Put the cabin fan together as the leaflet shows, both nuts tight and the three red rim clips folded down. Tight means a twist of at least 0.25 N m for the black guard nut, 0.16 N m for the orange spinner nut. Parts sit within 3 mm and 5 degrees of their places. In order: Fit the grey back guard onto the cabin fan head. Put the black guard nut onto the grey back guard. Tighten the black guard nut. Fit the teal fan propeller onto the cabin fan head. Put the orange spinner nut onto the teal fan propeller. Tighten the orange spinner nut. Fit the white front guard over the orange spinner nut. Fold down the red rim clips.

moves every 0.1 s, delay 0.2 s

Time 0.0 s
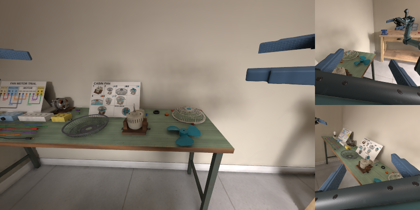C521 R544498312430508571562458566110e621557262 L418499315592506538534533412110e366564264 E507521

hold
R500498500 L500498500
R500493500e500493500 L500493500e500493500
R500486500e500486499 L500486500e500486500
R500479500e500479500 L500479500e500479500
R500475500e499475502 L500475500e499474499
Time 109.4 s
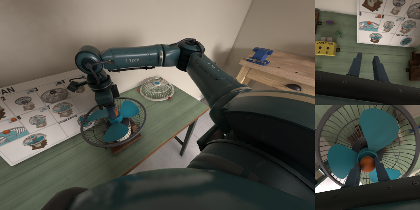C544 R451585327502600499463502593033e522533347 L365562277472584547586500551027e372544182 E462543

R501500500502554500500e499493499
R501500500501554500500
R501500500501554500500
R501499500501554500500
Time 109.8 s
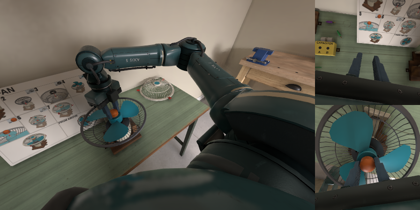C544 R451585327501600499550500586033e523532347 L365562277472584547586500551027e372544182 E462543

R501499499501554499500
R500499499501555499500
R500499499501554500500
R500499499501554500500
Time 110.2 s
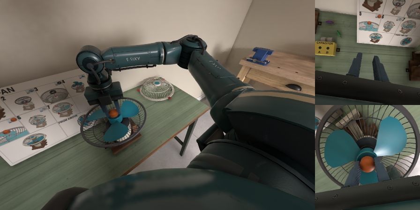C544 R451585327501600499597499524033e523531347 L365562277472584547586500551027e372544182 E462543

R500499499501554499500e499493499
R500499499501550500500
R500499499500532500500
R500499499500512500500
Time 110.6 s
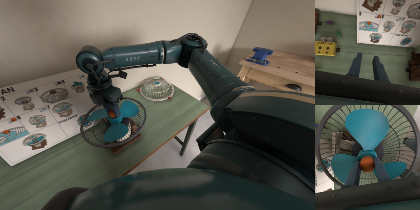C544 R451585327501600500584499446033e523529347 L365562277472584547586500551027e371544182 E462543

hold
hold
R500499500500500500510
hold
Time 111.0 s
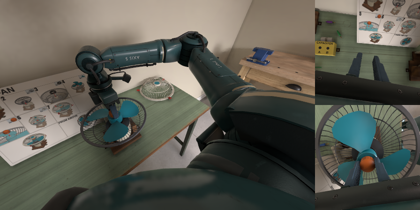C544 R451585327501600500566499424033e523528347 L365562277472584547586500551027e372544182 E462543

hold
R500500500
R500500500500496500500
R500500500500477500500
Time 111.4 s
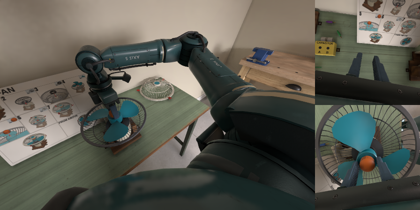C544 R451584327501600500565499424043e523528347 L365562277472584547586500551027e372544182 E462543

R500500500500457500500
R500501500500448499500
R500500500500446499500
R500500500499446500500
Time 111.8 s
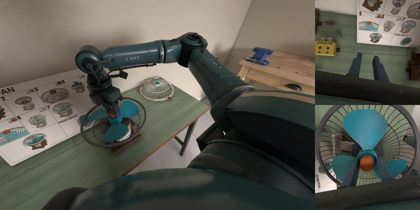C544 R451584327501600500591499458043e523529347 L365562277472584547586500551027e372544182 E462543

R500500500499446500500
R500500500500446500500e500500500
R500500500500446500500
R500500500500446499500
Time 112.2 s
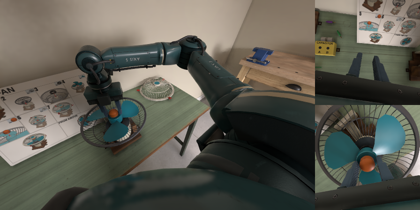C544 R451584327501600499593499537043e523531347 L365562277472584547586500551027e371544182 E462543

R500500500500446499500
R499500500499446500500
R500500500499446500500
R501500500500446500500
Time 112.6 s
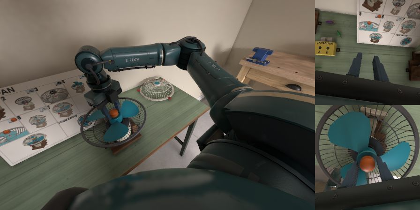C544 R451584327502600500547499588043e522532347 L365562277472584547586500551027e372544182 E462543

R500500500500446499500
R500500500500446499500e500499500
R500500500499446500500
R500500500499446500500
